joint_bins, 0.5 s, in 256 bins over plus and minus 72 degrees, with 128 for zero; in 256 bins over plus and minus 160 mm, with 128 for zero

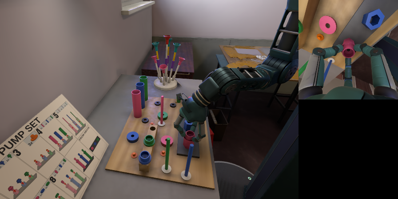R joints -56 -9 110 -19 -65 -150, 278 236 88, 1 0 -100, -88 -48 -1, 34, tips 0 -24 152, 22 13 152, -22 13 153. Torso joints 811. Base. Camera 177 685 549, 44 -70 -56, -85 -52 -2

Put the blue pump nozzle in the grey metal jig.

140 140 127 135 120 116 93 128 120 128 135 132 128 121 132 128 128 128 128 128
